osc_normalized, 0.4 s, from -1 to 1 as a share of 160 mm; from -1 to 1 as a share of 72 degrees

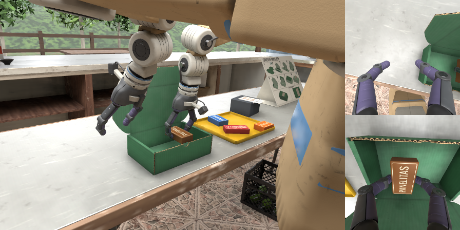R 478 -186 868, 20 -6 -98, 26 97 0, 44, tips 0 -29 146, 0 32 146. L 511 52 955, 53 -3 -85, -1 -100 3, 58, tips 0 37 146, 0 -37 147. Base. Camera 62 430 1183, 55 -77 -32, -80 -60 4

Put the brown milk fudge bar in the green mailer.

[0.000, -0.004, -0.258, 0.000, 0.000, 0.000, 0.53, 0.000, 0.000, 0.000, 0.000, 0.000, 0.000, 0.000, -0.002, 0.000, 0.000, 0.000, 0.000, 0.08, 0.000, 0.000, 0.000, 0.000, 0.000, 0.000, 0.000, 0.000, 0.000]
